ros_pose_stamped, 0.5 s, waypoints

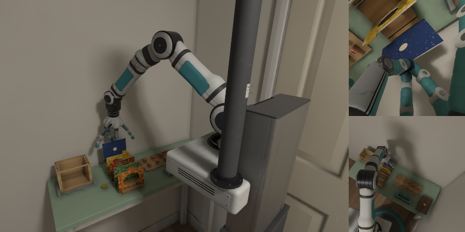R 666 154 190, 15 -2 -99, 98 -15 15, 0, tips 0 -5 145, 98 -32 141, 6 7 148, -6 7 147, -97 -32 141. Camera -306 628 711, 68 -65 -34, -68 -73 2
pose: {position: {x: 0.6661, y: 0.1544, z: 0.1904}, orientation: {x: 0.757, y: 0.649, z: 0.052, w: 0.056}}
gripper: {position: 0.0000}
thumb: {thumb_x: 0.0000, thumb_y: -0.0051, thumb_z: 0.1447}
index: {index_x: 0.0978, index_y: -0.0317, index_z: 0.1410}
middle: {middle_x: 0.0056, middle_y: 0.0069, middle_z: 0.1478}
ring: {ring_x: -0.0061, ring_y: 0.0072, ring_z: 0.1472}
little: {little_x: -0.0970, little_y: -0.0317, little_z: 0.1413}

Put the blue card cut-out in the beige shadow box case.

pose: {position: {x: 0.6780, y: 0.2255, z: 0.2804}, orientation: {x: 0.757, y: 0.649, z: 0.048, w: 0.057}}
gripper: {position: 0.0002}
thumb: {thumb_x: 0.0000, thumb_y: 0.0083, thumb_z: 0.1357}
index: {index_x: 0.0946, index_y: -0.0306, index_z: 0.1429}
middle: {middle_x: -0.0053, middle_y: -0.0073, middle_z: 0.1362}
ring: {ring_x: 0.0040, ring_y: -0.0068, ring_z: 0.1363}
little: {little_x: -0.0907, little_y: -0.0297, little_z: 0.1441}
